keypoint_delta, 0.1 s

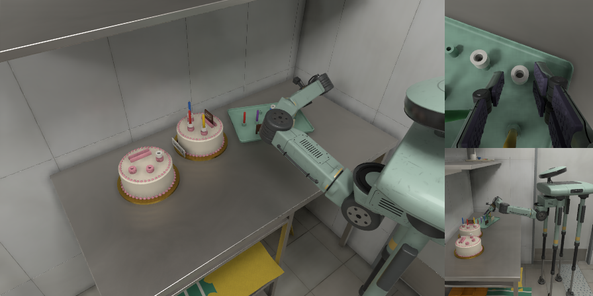R 305 852 1258, -39 75 53, 81 0 59, 38. Base. Camera 897, 0 67 75, 100 0 0

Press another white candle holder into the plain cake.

R498505502501501501501501501
